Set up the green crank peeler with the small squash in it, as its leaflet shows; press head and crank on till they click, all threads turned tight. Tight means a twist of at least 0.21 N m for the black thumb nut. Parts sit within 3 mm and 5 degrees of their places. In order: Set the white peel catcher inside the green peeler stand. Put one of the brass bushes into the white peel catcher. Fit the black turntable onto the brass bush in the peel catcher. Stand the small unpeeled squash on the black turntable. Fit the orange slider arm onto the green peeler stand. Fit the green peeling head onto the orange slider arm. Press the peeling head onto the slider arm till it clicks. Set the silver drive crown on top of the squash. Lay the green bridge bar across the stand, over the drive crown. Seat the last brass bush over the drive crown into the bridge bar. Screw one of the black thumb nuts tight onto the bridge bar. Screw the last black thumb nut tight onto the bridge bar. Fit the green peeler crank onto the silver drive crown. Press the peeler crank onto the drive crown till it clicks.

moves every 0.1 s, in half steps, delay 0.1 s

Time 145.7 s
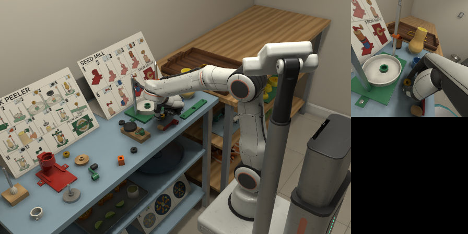C536 R474743581477595520566500575009t522545676i522588678m509562602r486557591l470556582e547643483

Rm500500495r500500496l501501496
Rr500500496
Rm500500496r500501496l500501497
Rm500500496r500501496l500501497
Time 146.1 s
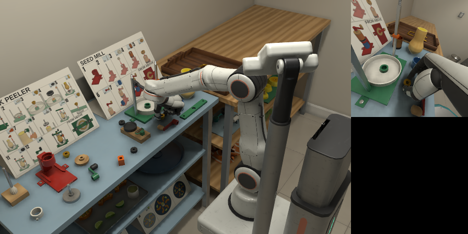C536 R474743581477595520566500575008t522545676i522588677m509562597r486557586l470557578e547643483

hold
Rm500500496r499501496l500501497
hold
Rm500501497r499501497l500501498
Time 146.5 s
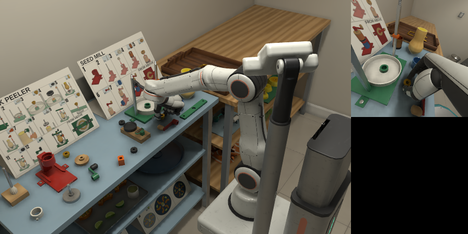C536 R474743581477595520566500575009t522545676i522588677m509562592r486558582l469558574e547643483

R500488500
R500474500m500502498r500502499l500501499
R496458502500502500500
R490446507500504500500
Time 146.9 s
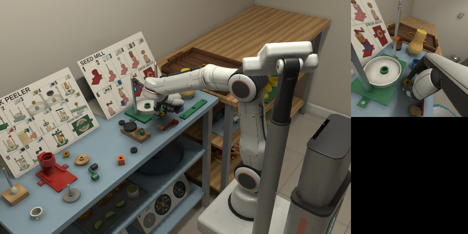C536 R474740581477595520566500575009t522545676i522588677m509564590r486559580l469559573e547643482

R478432516498506499500
R469428524498510499500
R458448539500512500500
R450476553500512500500
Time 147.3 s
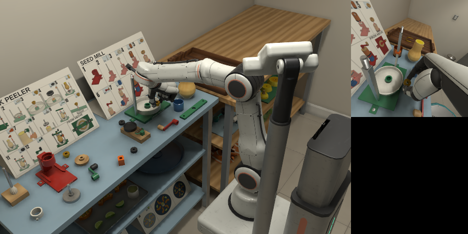C536 R467724587479595521571500570010t522545676i522588677m509564589r486560580l469560572e542645486

R449506561500510500500
R454524558502510501500
R469534542
R483536522502502501500
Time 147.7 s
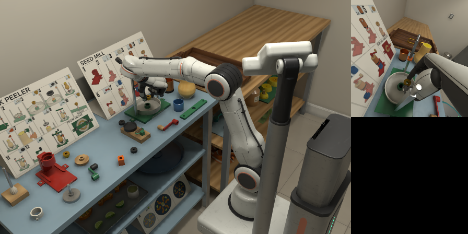C536 R458727598481596522576500565010t522545676i522588677m509564589r486560580l469560572e530650495

R494532508
R499526502
R501514498502500501500
hold
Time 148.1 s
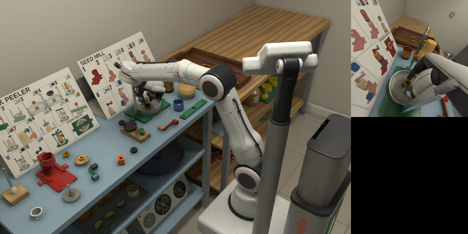C536 R456734600481596523576500565010t522545676i522588677m509564589r486560580l469560572e526652499

hold
hold
R503496500
R503494500
hold
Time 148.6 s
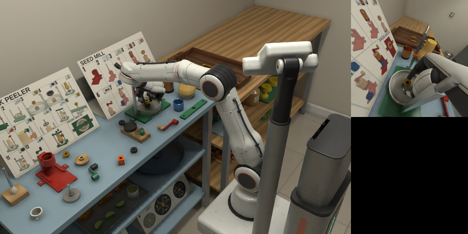C536 R456734600481595523576500565010t522545676i522588677m509564589r486560580l469560572e527652498

hold
R501498498
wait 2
R502504497
R502510497
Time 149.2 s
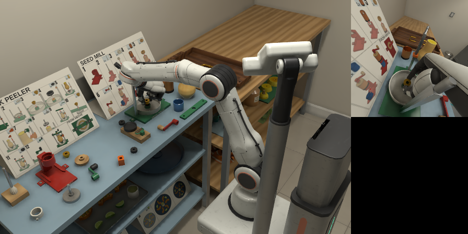C536 R456734599481595523576500565010t522545676i522588677m509564589r486560580l469560572e527652498

R501512498
R503508500
R503504500
hold
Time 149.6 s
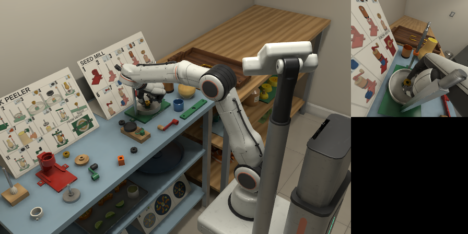C536 R456736599481595523576500565009t522546676i522588677m509564589r486560580l469560572e526652498

hold
hold
R501502498
R501506498t500508498i501493498r500501499
Rt500503499i500497499
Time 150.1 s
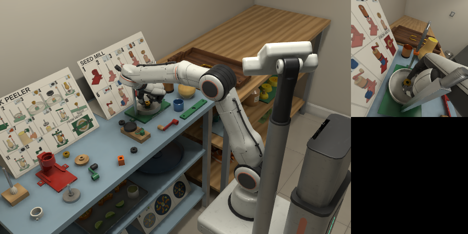C536 R456737599481595523576500565009t522546676i522588677m509564589r486560580l469560572e526652499

Rt500499500i500501500r500499500
Rt500498500i500501500r500499500
Rt500498500i500502500
Rt500498500i500502500
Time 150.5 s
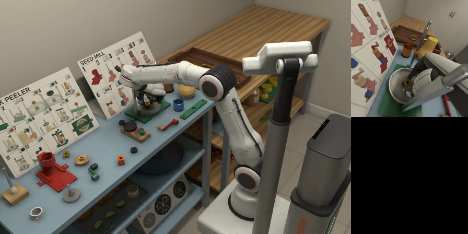C536 R456737599481595523576500565012t522544676i522590678m509564589r486560580l469560572e526652499

Rt500494500i500505500m500499502r500500502l500499502
Rt500494500i500505500m500501505r500499505
Rm500500507l501497507
Rt500497501m500498507r500498509l502496506
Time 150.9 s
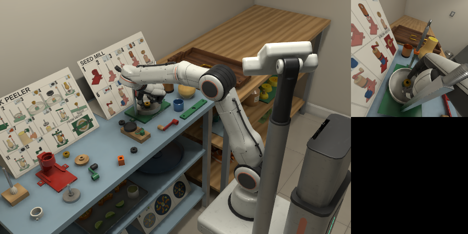C536 R456737599481595523576500565021t521538676i522596678m509564592r486559583l468559574e526652499

Rm500499505l501498507
R504490498m500497507r500499506l501499505
R505480496l500501504
R509468492m499499505r500500503l501500503
